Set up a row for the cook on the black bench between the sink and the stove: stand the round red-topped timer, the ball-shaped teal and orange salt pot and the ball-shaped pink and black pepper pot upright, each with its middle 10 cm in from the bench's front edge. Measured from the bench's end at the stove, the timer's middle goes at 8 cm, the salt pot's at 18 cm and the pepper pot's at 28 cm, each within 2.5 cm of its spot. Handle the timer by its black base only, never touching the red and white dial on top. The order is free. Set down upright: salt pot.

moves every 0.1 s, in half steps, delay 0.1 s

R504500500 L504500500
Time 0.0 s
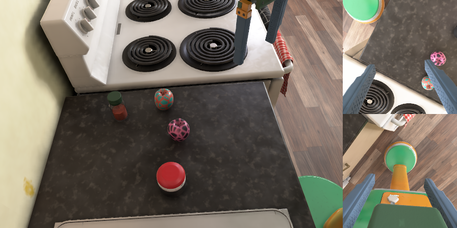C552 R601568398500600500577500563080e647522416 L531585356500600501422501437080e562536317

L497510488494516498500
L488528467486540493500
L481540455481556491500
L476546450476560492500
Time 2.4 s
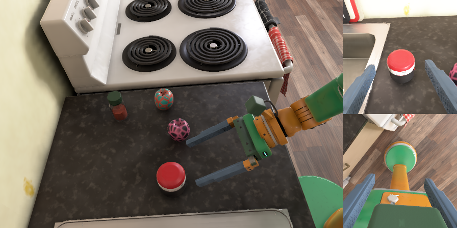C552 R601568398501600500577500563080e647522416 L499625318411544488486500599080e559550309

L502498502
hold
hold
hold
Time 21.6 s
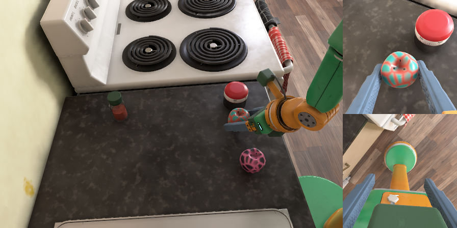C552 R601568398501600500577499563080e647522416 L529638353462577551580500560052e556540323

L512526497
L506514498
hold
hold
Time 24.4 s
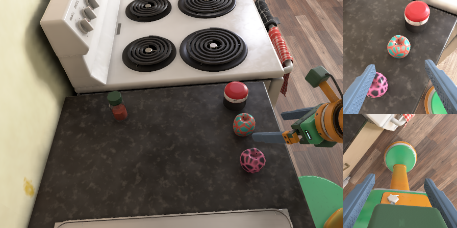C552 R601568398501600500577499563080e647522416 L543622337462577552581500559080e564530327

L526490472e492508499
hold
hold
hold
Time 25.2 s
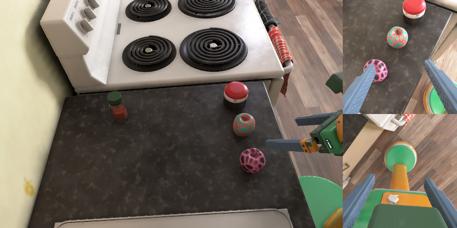C552 R601568398501600500577499563080e647522416 L547620332463577552581500559080e563530327

hold
hold
hold
hold
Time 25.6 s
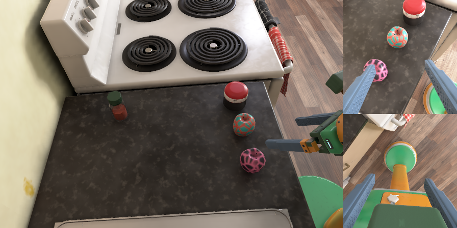C552 R601568398501600500577499563080e647522416 L547620332463577552581500559080e563530327

hold
hold
hold
hold
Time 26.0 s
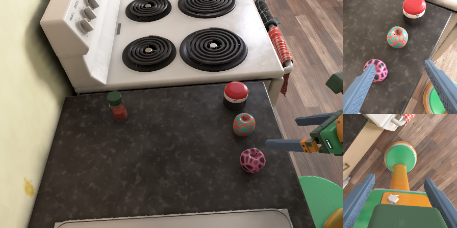C552 R601568398501600500577499563080e647522416 L547620332463577552581500559080e563530327

done
